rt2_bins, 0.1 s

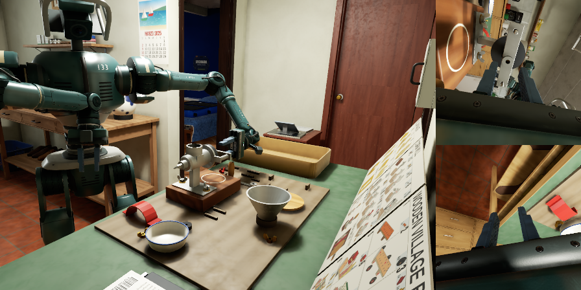R 259 -27 126, 34 -12 -93, 33 94 0, 33. L 345 413 151, 39 -92 -1, 1 -1 100, 36. Base. Camera 1195 -142 450, -82 51 -27, 53 85 3

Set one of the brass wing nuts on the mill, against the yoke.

0 128 128 128 128 128 128 179 128 128 128 128 128 128 172 128 128 128
